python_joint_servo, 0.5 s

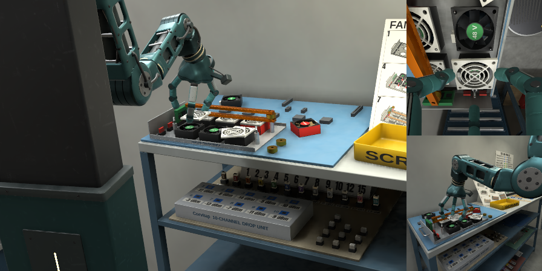R joints 4 8 104 -11 -79 -137, 483 -10 968, 6 27 -96, -74 66 14, 71, tips 0 -41 153, 37 21 153, -41 23 152. Torso joints 834. Base. Camera -895 -581 1444, 87 34 -35, 33 -94 -11
arm.servo_j([0.072, 0.138, 1.813, -0.190, -1.380, -2.396])
arm.gripper.move(0.071)
arm.move_thumb(0.000, -0.041, 0.153)
arm.move_index(0.037, 0.021, 0.153)
arm.move_middle(-0.041, 0.023, 0.152)
torso.move(0.834)
base.move(0.000, 0.000, 0.000)

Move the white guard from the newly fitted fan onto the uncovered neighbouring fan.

arm.servo_j([-0.001, 0.139, 1.721, -0.231, -1.305, -2.306])
arm.gripper.move(0.056)
arm.move_thumb(0.000, -0.036, 0.152)
arm.move_index(0.033, 0.019, 0.153)
